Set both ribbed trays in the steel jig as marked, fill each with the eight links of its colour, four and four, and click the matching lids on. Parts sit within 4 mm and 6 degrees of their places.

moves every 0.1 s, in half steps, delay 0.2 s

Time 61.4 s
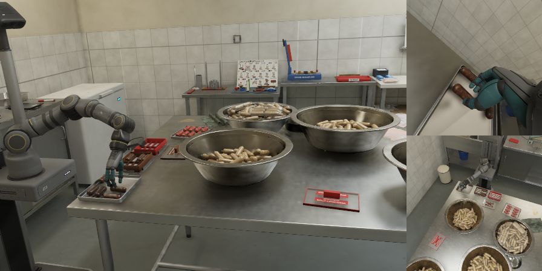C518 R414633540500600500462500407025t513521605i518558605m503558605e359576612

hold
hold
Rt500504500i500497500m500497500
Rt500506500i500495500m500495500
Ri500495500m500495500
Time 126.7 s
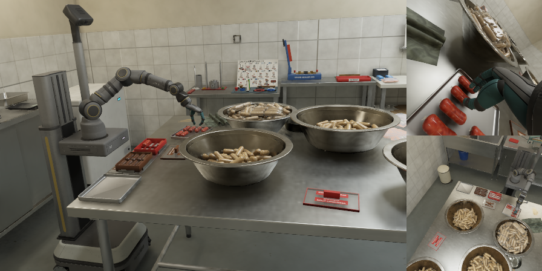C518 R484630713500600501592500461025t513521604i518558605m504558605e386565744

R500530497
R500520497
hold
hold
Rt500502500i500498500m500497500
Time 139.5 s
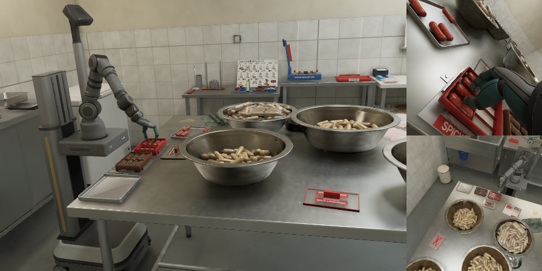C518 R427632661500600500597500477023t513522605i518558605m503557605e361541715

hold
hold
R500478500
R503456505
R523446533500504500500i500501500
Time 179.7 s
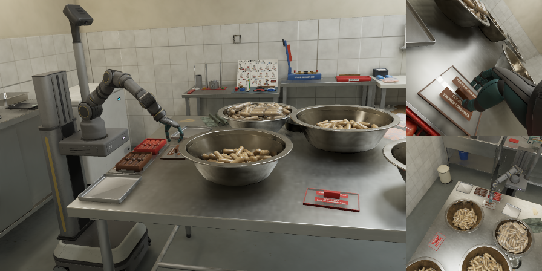C518 R459626638500600500598500482033t513518605i518563605m503563605e382561696

R500500500t500500499i500499500m500499500
R500500500t500502500i500498500m500499500
Rt500506499i500496499m500497500
R500504497t500499500i500499500m501500500
R501514492t500499500m500499500
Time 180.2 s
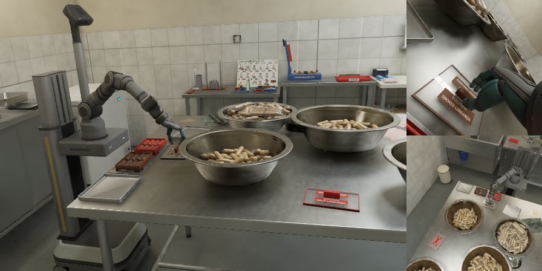C518 R460629637500600500598500482027t513520604i518559605m503559605e383562696

R502524489500498500500t500498500
R503530491
R502530496
R499526498
R500520500
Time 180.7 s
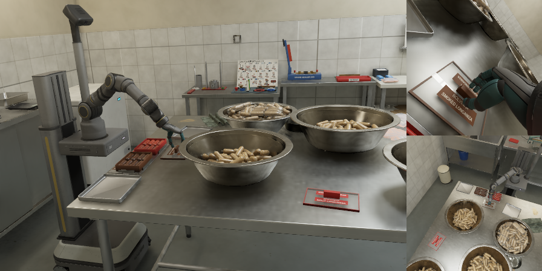C518 R461633636500600500598500483025t513521604i518558605m503558605e384564694

R500512500
hold
hold
Rt500503500i500495500m500496500
Rt500504500m500495500
Ri500495500
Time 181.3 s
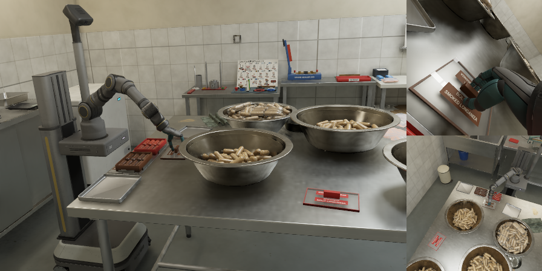C518 R461637636500600500598500483025t513521604i518558605m503558605e385566693

Rt500503500i500494500m500495500
Rt500503500i500494500m500495500
Rt500503500i500494500m500495500
Rt500503500i500494499m500495500
Rt500499500i500494500m500495500
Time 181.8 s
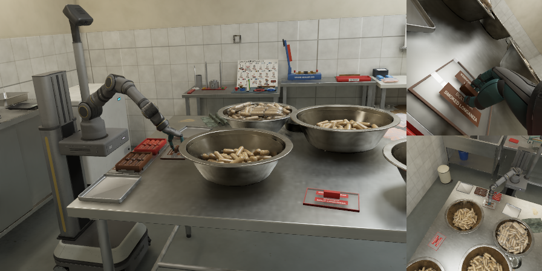C518 R461637636500600500598500483014t513525604i518551606m503551605e385566693

Rt500501500i500497500m500499500
Rt500507498i499496498m500499499
Rt501514496i499494497m500499498
Rt501516495i499493496m500497498
Rt502514496
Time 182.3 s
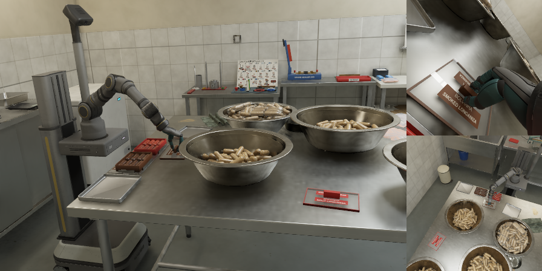C518 R461636636500600500598500483010t513525605i518546606m503547605e385566693

Ri499491496m501495498
Ri499491497
hold
hold
R500478500
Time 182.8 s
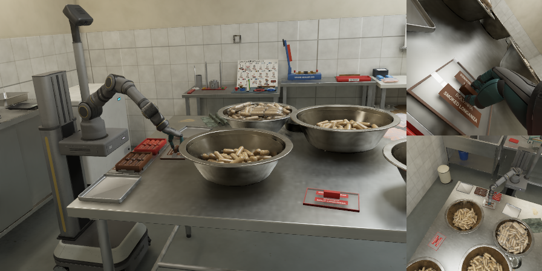C518 R461637636500600500598500483008t513527604i517547605m504548605e385566693

R495454496
R476432483e489480508
R452426466501502502500e478476500
R424438443
R402458427501504502500
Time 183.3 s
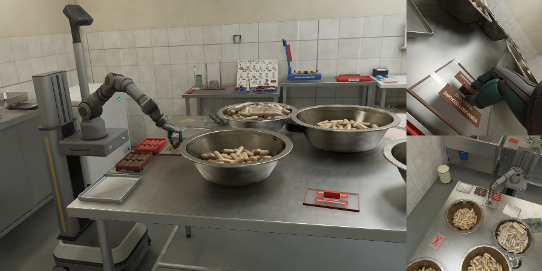C518 R459630635500600500598500483007t513527604i517547606m504547605e384564694

R390474419
R387478415
R388480417500502500500
R392482419
R404490428500504500500
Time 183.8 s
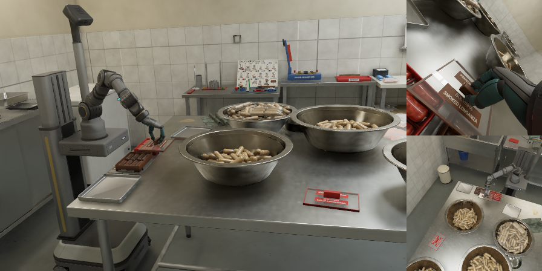C518 R439621620500600500598500481007t513527604i517547606m504547605e375559689

R419502440
R448516461
R471526479
R490522492
R497510500498500501500
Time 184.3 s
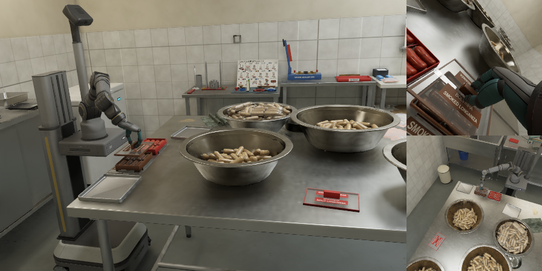C518 R418619605500600501598500479007t513527604i517547606m504547605e369561681

R500502500
hold
hold
R503516500
R504532502500500497500
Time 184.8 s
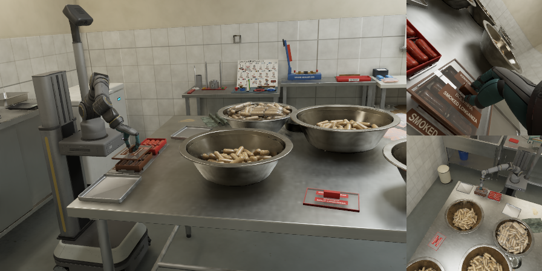C518 R417622604500600500598500479007t513527604i517547606m504547605e368561680

R504538502
R503532500500500497500
R502526499
R502522499
R500520500
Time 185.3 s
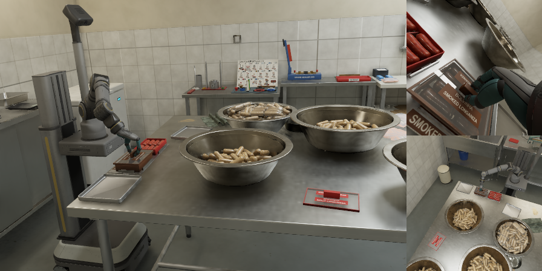C518 R418628604501600500598499479007t513527604i517547606m504547605e369562679

R500522500t500513496m500497499
R500528500e509508499
R500532500
R500534500
R500532500
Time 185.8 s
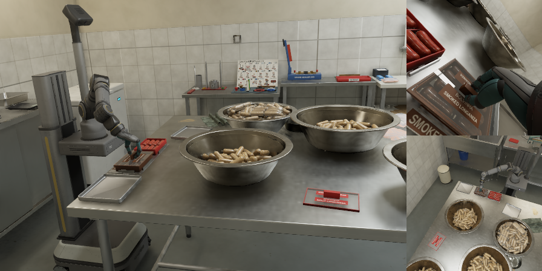C518 R418630604502600500598498479007t513527604i517547605m504548605e369563678

R502524499
R500514500
R500504500
R500496500
hold
R500496500
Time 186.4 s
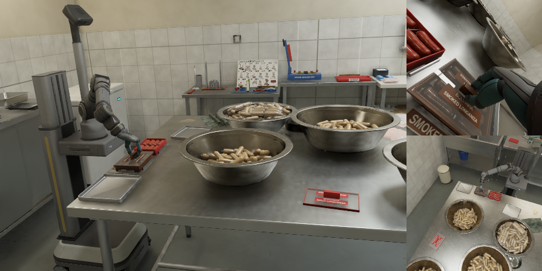C518 R418630604502600500598498479007t513527604i517547605m504548605e370563678

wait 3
Rt501510497i500493497
Rt500503499i500497499m500499499
Rt500499500i500501500m500501500
Rt500499500i500501500
Rt500498500i500502500m500502500
Rt500498500i500502500m500503500
Rt500494500i500507500m500507500
Rt500494500i500509500m500508500
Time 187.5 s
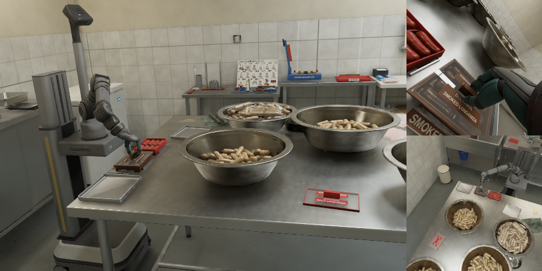C518 R418629604501600500598499479011t512525604i517549606m504549605e369563679

Rt500497500
hold
hold
hold
hold
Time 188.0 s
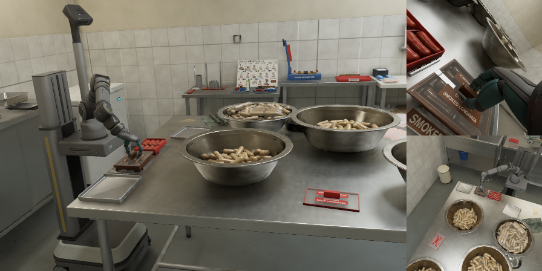C518 R418629604501600500598499479025t512520604i517558606m504558605e369563679

hold
R503474500
R508448504498498501500
R540432523498496501500
R576436547500492503500
R609450565501490502500
R625464574500488500500
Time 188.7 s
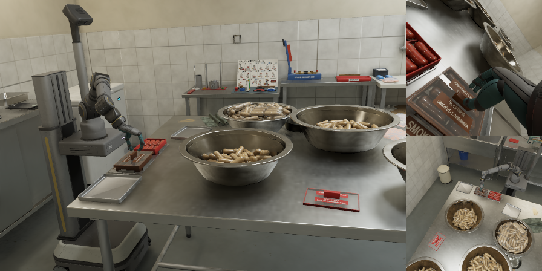C518 R421621606501600500598499480025t512520604i517558606m504558605e369561680

R621476572500488500500
R609482565499488498500
R582486550
R557490536499494498500
R530494518
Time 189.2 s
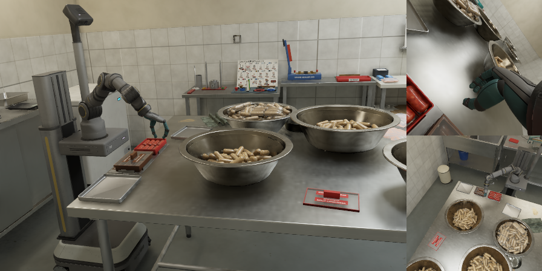C518 R447614621500600500599500489025t512520604i517558606m504558605e377563686

hold
R503498500
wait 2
B500499500
B499496502
B498492504
